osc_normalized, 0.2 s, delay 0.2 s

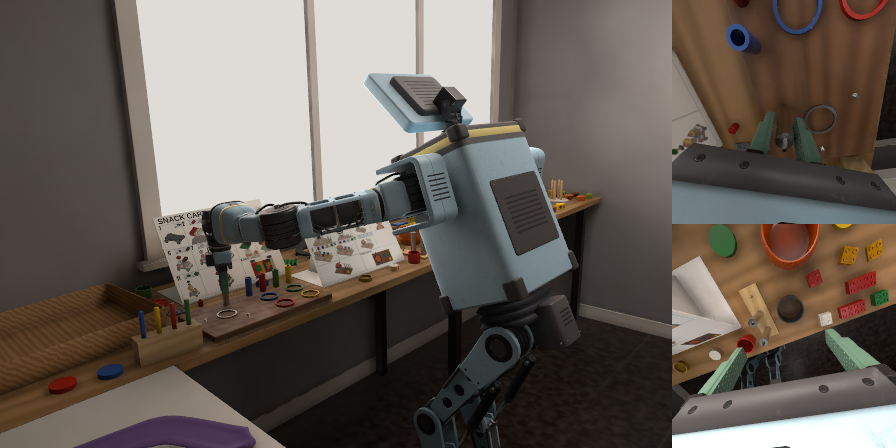R 449 -353 200, 0 0 -100, -16 -99 0, 110. L 532 535 78, 0 -1 -100, -92 40 0, 27. Base. Camera -744 1248 584, 72 -66 -22, -68 -73 -4

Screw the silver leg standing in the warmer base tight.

[0.000, 0.000, 0.000, 0.000, 0.000, 0.000, -1.00, 0.000, 0.000, 0.000, 0.001, 0.013, 0.661, 0.50, 0.000, 0.000, 0.000]
